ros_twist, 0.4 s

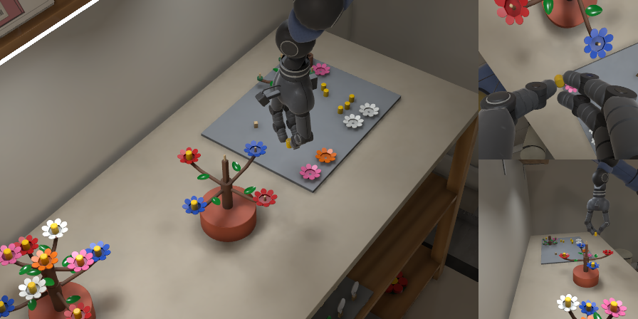R 677 -26 216, 1 -2 -100, 72 -70 2, 3, tips 0 -13 177, 15 15 179, -15 10 177. Base. Camera 306 1153 1390, 27 -65 -71, -93 -36 -3

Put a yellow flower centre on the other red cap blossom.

twist: {linear: {x: 0.000, y: 0.202, z: -0.023}, angular: {x: -0.01, y: 0.01, z: 0.28}}
gripper: {position: 0.000}
thumb: {thumb_x: 0.000, thumb_y: 0.000, thumb_z: 0.000}
index: {index_x: 0.000, index_y: 0.000, index_z: 0.000}
middle: {middle_x: 0.000, middle_y: 0.000, middle_z: 0.000}
cmd_vel: {linear: {x: 0.000, y: 0.000}, angular: {z: -0.002}}
